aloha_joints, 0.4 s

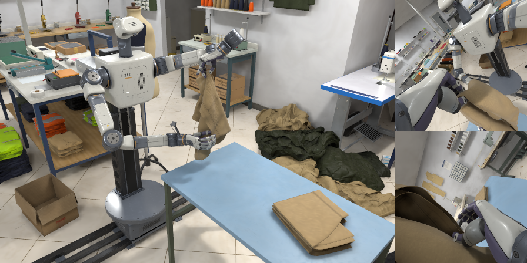R joints 41 8 -81 81 -68 -46 -154, 579 171 949, 40 90 21, 91 -40 0, 35, tips 15 22 124, 21 72 125, 4 72 125, -13 73 121, -27 75 109. L joints 109 35 -82 63 146 -115 -80, 505 189 1252, -9 -10 -99, 67 73 -14, 0, tips 16 -33 123, 21 -47 125, 3 -44 124, -12 -47 122, -28 -88 110. Torso joints 699. Base. Camera 1645 -830 1725, -68 57 -46, 65 76 0
[1.905, 0.614, -1.424, 1.099, 2.543, -2.012, -1.400, 0.00, 0.016, -0.033, 0.123, 0.021, -0.047, 0.125, 0.003, -0.044, 0.124, -0.012, -0.047, 0.122, -0.028, -0.088, 0.110, 0.721, 0.143, -1.412, 1.416, -1.178, -0.802, -2.685, 0.37, 0.015, 0.022, 0.124, 0.021, 0.072, 0.125, 0.004, 0.072, 0.125, -0.013, 0.073, 0.121, -0.027, 0.075, 0.109, 0.699, 0.000, 0.000, 0.000]

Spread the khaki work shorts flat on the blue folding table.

[1.907, 0.614, -1.424, 1.099, 2.543, -2.013, -1.399, 0.00, 0.020, -0.063, 0.109, 0.018, -0.029, 0.115, 0.005, -0.038, 0.120, -0.012, -0.048, 0.122, -0.027, -0.088, 0.110, 0.721, 0.143, -1.412, 1.415, -1.180, -0.802, -2.684, 0.37, 0.015, 0.022, 0.124, 0.021, 0.072, 0.126, 0.004, 0.072, 0.126, -0.013, 0.073, 0.121, -0.027, 0.075, 0.109, 0.700, 0.000, 0.000, 0.000]
